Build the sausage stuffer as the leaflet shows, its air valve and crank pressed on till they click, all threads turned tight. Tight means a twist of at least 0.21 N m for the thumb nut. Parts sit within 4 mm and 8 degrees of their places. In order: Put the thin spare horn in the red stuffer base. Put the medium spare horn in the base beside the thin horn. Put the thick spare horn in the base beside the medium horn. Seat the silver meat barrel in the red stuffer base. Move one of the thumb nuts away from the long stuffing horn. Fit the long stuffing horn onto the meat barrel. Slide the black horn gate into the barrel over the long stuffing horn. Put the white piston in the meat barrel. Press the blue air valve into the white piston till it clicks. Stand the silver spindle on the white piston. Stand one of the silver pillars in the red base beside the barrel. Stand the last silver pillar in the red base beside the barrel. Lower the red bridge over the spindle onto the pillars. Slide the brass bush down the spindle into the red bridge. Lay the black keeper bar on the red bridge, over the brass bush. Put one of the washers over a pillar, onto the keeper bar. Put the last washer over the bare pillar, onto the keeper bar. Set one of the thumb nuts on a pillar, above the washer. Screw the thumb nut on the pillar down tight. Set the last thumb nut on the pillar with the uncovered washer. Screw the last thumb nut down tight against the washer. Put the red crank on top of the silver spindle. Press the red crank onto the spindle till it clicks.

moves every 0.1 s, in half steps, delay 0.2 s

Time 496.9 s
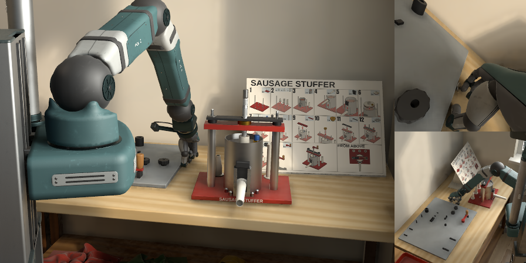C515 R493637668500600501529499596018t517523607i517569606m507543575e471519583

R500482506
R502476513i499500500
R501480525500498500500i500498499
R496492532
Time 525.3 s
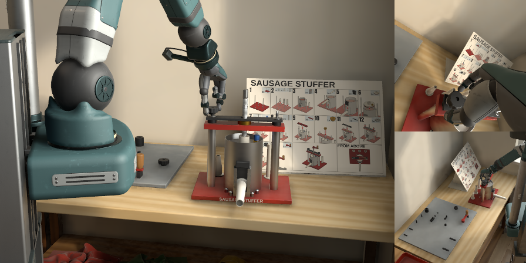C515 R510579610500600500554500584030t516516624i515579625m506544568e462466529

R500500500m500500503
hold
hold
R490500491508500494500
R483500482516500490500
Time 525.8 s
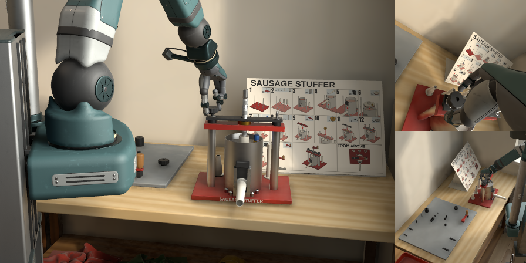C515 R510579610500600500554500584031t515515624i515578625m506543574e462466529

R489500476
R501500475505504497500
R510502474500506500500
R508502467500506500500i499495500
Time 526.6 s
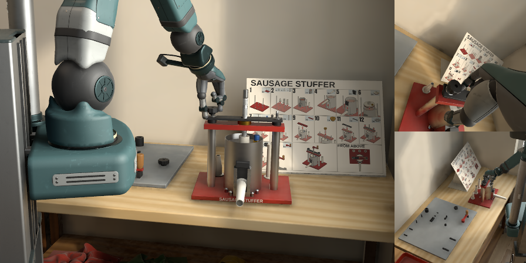C515 R509579603505600508557491582033t515515624i514584625m506543574e459464523

R464500510498490499500i503491499
R461502526498488499500
R464502541498488499500i503498500
R484504543i502506501
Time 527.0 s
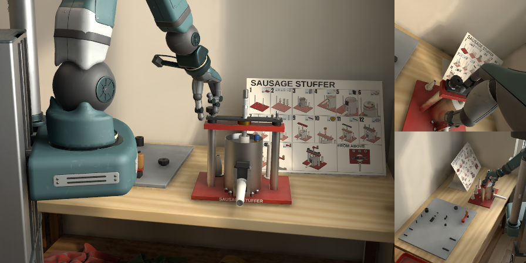C515 R506578599505600508556491583028t515515624i514574625m506543574e457463521

R509504532i501509502
R518502522i499511502
R527502513499504502500i499513502
R536502499499508502500i499513501
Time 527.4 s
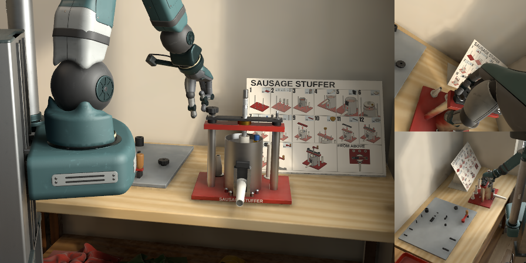C515 R502579606505600508551491586025t515515624i518568624m506543574e458464524

R539502483500510500500i498510500
R530500472500510500500
R512500468i497499500
R499500470i497496500
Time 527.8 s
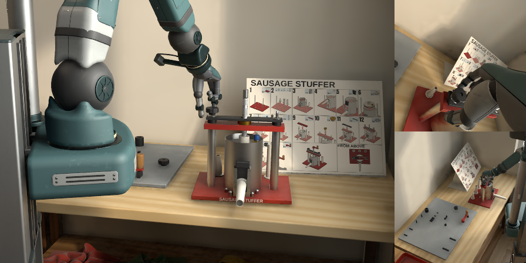C515 R508579607505600507554491584033t515515624i518584626m506543574e460465526

R487500475i498494500
R478500483500498500500i499492499
R468500494500494500500i501491499
R464500510500490500500i502489500
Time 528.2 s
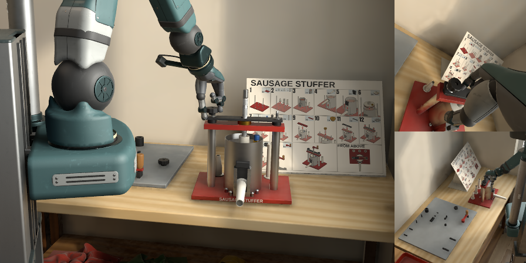C515 R509579601505600507557491582034t515515624i513586625m506543574e459464523

R461500526498488499500i503487500
R458502539498486499500i503487500
R466504550i503489499
R475506555i503496500
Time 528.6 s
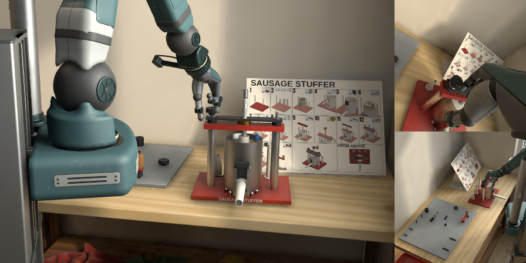C515 R507579599505600508556491582033t515515624i512583625m506543574e458463521

R493506548498494499500i502506501
R510506535498498499500i500517504
R518506516498502499500i501518503
R523500494500506500500i500510501
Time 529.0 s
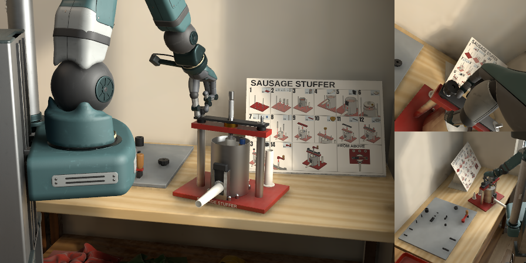C515 R504578604504600508553491584021t515515624i516559622m506543574e459464524

R519498485i499504500
R511500493500502500500i499500500
R502500501i499499500
hold
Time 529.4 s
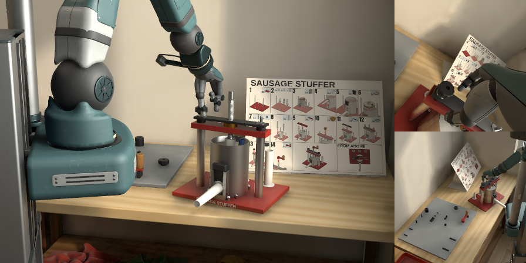C515 R509579606505600508555491583031t515515624i516579625m506543574e460465526

hold
R500500500
R497502503
hold
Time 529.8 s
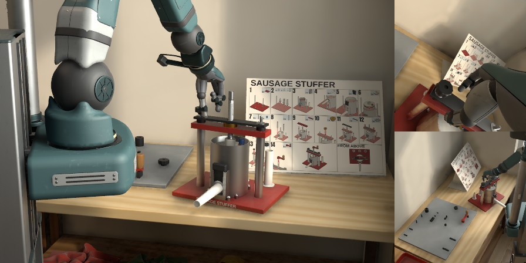C515 R509579605505600507555491583031t515515624i515578625m506543574e460465526

hold
hold
R504500489500502500500
R505500476500504500500
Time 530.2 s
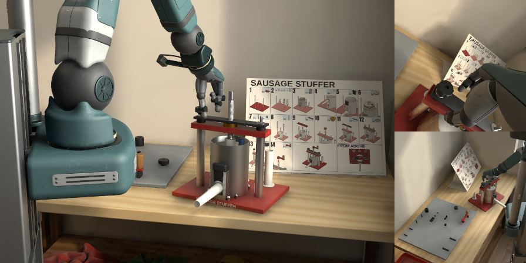C515 R509579606505600507555491583031t515515624i515578625m506543574e461465526

R499500470
R487500475
R476500484500496500500
R470500497500494500500
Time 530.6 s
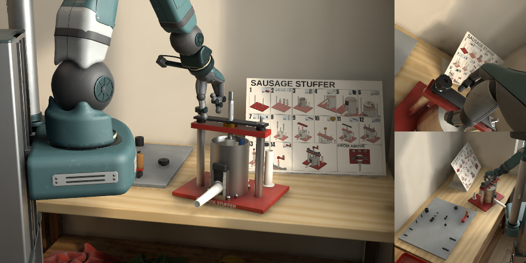C515 R509579602505600507557491582031t515515624i515578625m506543574e460464524

R472500510500492500500
R475500520500492500500
R483500526500492500500
R492500531
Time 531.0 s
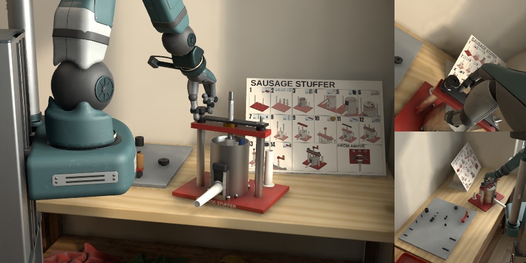C515 R503579602505600508553491584031t515515624i515578625m506543574e457463522

R501500532
R511500524500500500500i502498500
R522500511500504500500i502498500
R530500497500506500500
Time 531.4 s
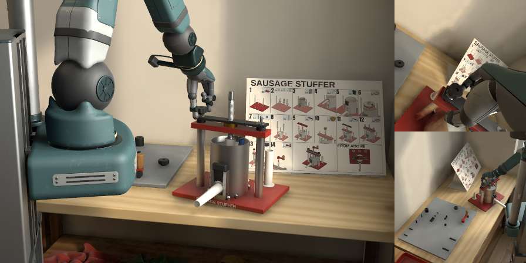C515 R503580607505600508551491585031t515515624i515579625m506543574e459464525

R528500485500508500500i499500500
R522500477500508500500i499500500
R511500472500506500500
R501500469
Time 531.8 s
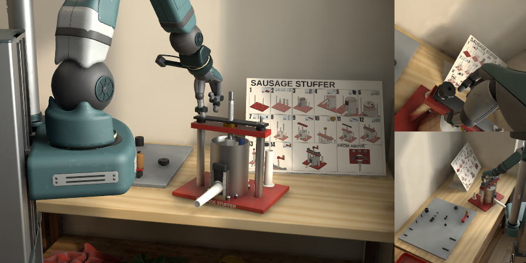C515 R508580606505600507555491583030t515515624i515578625m506543574e460465526

R489500476
R478500483500498500500
R471500497500494500500
R470500508500492500500
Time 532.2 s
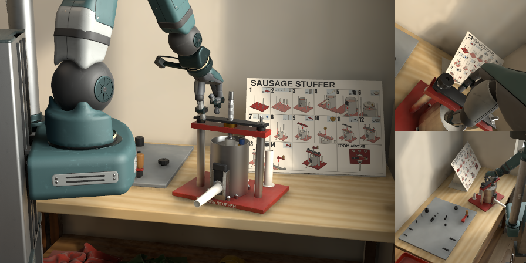C515 R507580601505600507556491582030t515515624i515578625m506543574e459464523

R473500519500492500500
R481500528500492500500
R492500531
R500500534i502500500
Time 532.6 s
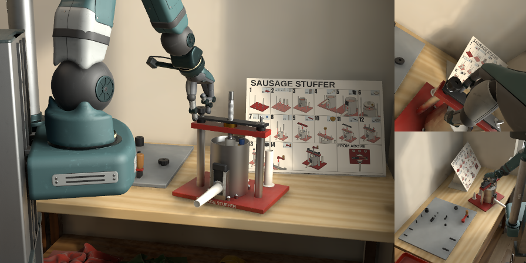C515 R503580602505600508552491585030t515515624i513578625m506543574e457464522

R511502524500500500500
R523500513500504500500i502498500
R532500506500506500500i501499500
R530500505
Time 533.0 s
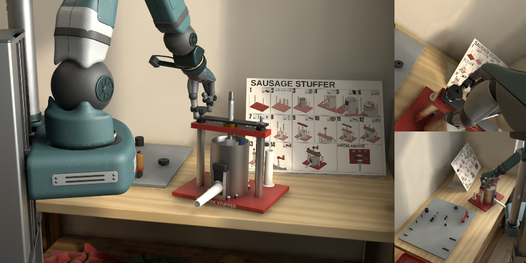C515 R504580608505600507552491585031t515515624i515579625m506543574e459465526

R522500511i499500500
R512500516
R505500512
hold
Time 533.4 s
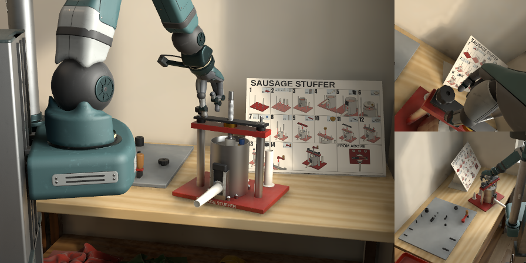C515 R509580610505600507554491584030t515515624i515578625m506543574e462466528

hold
hold
hold
R500480500
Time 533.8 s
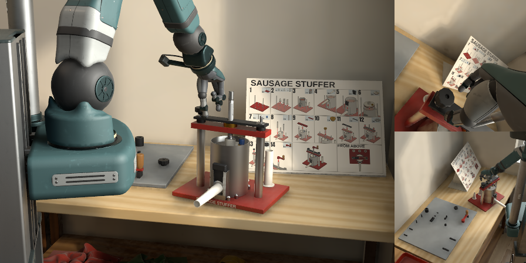C515 R510580611505600507554491584030t515515624i515578625m506543574e462466529

R500462500499498497500t500501500i500499500
R498460499496490492500t501507499i501493499m500500499
R496470499491482487500t500501500i500499500m500500501
R489482503488474484500t500510499i501491499m500500499
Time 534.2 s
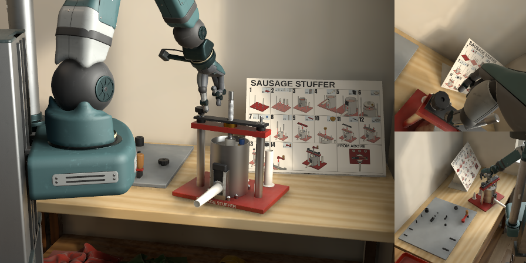C515 R510575611506600507552491585030t515516624i515578625m506543574e461465527

R480490504488472484500t500498501i500502501m500500501
R474496502490470484500t500498500
R472498502490470484500
R474498502490470484500t500498500i500502500
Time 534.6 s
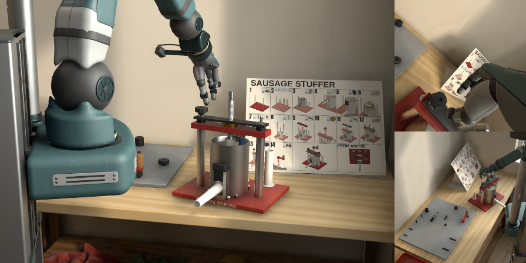C515 R507572611516599502535493593022t515521624i515573625m506543574e458464524

R476502503491470482500
R482510503491472482500
R489522501490474484500
R494532500493484489500
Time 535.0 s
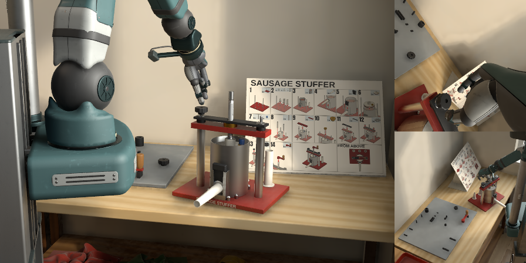C515 R503571611527596499517496598027t515517624i515576626m506543575e457464523

R497538501
R500526500
R500510500
hold
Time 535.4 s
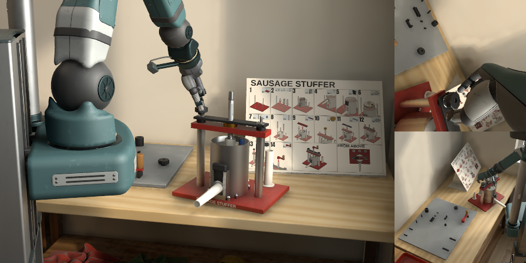C515 R502578611534594498505500600027t515517624i515576625m506543575e458465527

R498500499
R500500500500498500500t500501500i500499500
R498502499500494494500t500507499i500494499m500500499
R496502499499488489500t500505500i500495500m499500500
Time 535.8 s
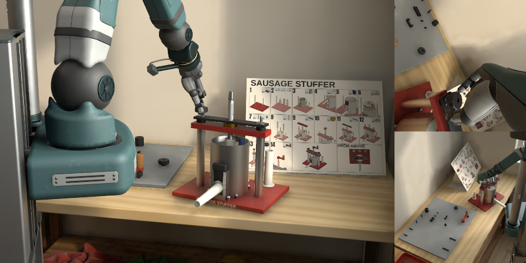C515 R502579611534594498505500600027t515517624i515576625m506543575e458465528

R495502496500484485500t500504500i500495500
R496500499500484485500t500503500i500496500
R498500499501490490500t500503500i500495500
Rt500503500i500495500m501500500
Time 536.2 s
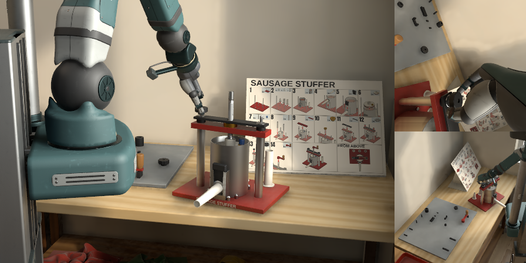C515 R502579611541591502496500600020t515523624i515571625m506543574e458465528

Rt500499500i500496500
R500500500499502502500t499500500i500499500
R502500501500508508500t501508498i501493498m500500499
R502498501499518516500t501516497i502486496m500500497
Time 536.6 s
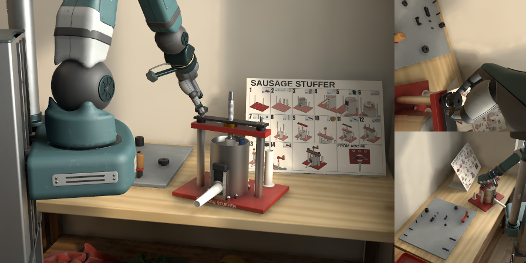C515 R502579611544590503493500600017t515523624i515568626m507543574e458465527

R504498501501528525500t502520495i503481494
R506498502503538532500i502482494m500500497
R506498500505542533500t503519495i502481494m500500497
R506498500507544531500m500500497
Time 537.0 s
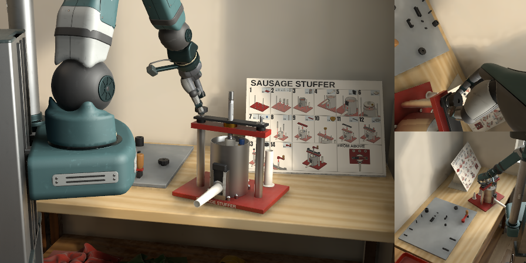C515 R502579611531595498508500600014t514525624i516566625m507543572e458465528

R507498498510544530500m500500497
R507498498510544530500m500500497
R507498498512544529500
R506498495515546528500m500500497
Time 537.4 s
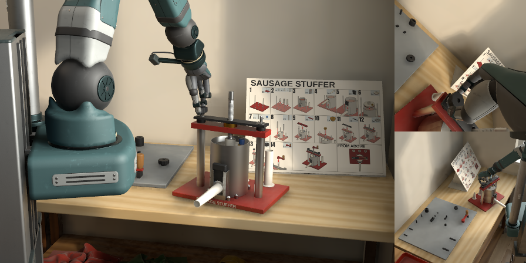C515 R502579611508600497538500593014t514526624i515566625m507543568e460465529

R506500495520546525500
R504500495520544523500
R504500493522542524500t504519495i503482494m500501498
R504500493525542522500
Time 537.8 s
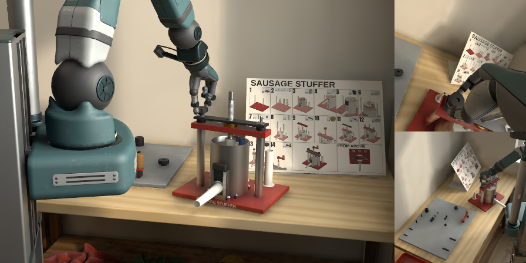C515 R502579611491599507562500578014t514525624i515566625m507544565e460465528

R502500494522534517500
R501500496519526514500
R501500496510514507500
hold
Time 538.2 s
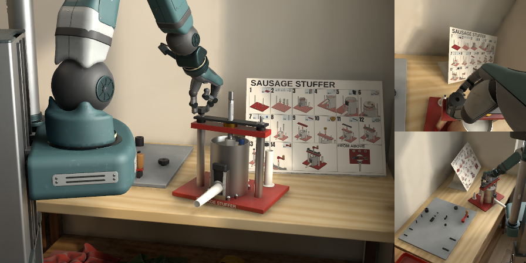C515 R503579611481594528583500556014t514526624i516566625m507544563e460465527

hold
hold
hold
hold
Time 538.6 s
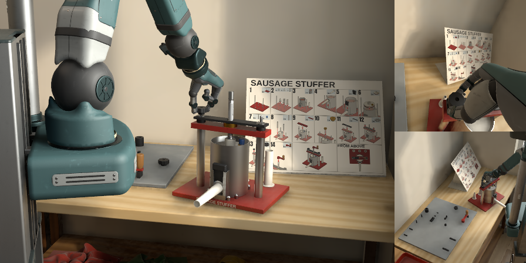C515 R503579611480593532585500553014t514526624i516566625m507544563e460465527

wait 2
Rt502510498i500491498
Rt499500500i500499500
Rt500498500i500502500
Rt500496500i501504500
Rt501490500i501510500m500499503
Ri500511500m500500506
